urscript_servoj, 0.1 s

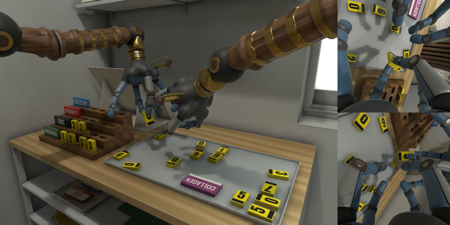R joints 69 66 -125 106 59 -15 42, 645 -156 151, 47 63 -62, 84 -9 54, 56, tips 0 -38 179, 38 0 179, 0 38 179, -38 0 179. L joints -2 41 -31 59 46 -105 82, 682 -56 153, -35 -30 -89, -57 -69 45, 7, tips 0 13 179, 125 0 172, 0 -14 179, -123 0 173. Torso joints 541. Base. Camera -33 -386 377, 91 32 -28, 32 -95 -2
servoj([1.2034, 1.1585, -2.1866, 1.8463, 1.0213, -0.2600, 0.7287]) # right
rq_move(181) # right
set_thumb([0.000, -0.038, 0.179]) # right
set_index([0.038, 0.000, 0.179]) # right
set_middle([0.000, 0.038, 0.179]) # right
set_ring([-0.038, 0.000, 0.179]) # right
servoj([-0.0311, 0.7236, -0.5375, 1.0241, 0.8012, -1.8250, 1.4290]) # left
rq_move(246) # left
set_thumb([0.000, 0.013, 0.179]) # left
set_index([0.125, 0.000, 0.172]) # left
set_middle([0.000, -0.014, 0.179]) # left
set_ring([-0.123, 0.000, 0.173]) # left
set_torso([0.541])
set_base([0.000, 0.000, 0.0000])

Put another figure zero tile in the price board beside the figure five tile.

servoj([1.1920, 1.1772, -2.1648, 1.8485, 1.0520, -0.3277, 0.7777]) # right
rq_move(182) # right
set_thumb([0.000, -0.037, 0.179]) # right
set_index([0.037, 0.000, 0.179]) # right
servoj([0.0482, 0.6560, -0.6324, 1.2237, 0.7042, -1.8409, 1.4616]) # left
rq_move(255) # left
set_thumb([0.000, 0.007, 0.176]) # left
set_index([0.120, 0.000, 0.175]) # left
set_middle([0.000, -0.003, 0.174]) # left
set_ring([-0.116, 0.000, 0.177]) # left
set_base([0.000, 0.000, 0.0001])
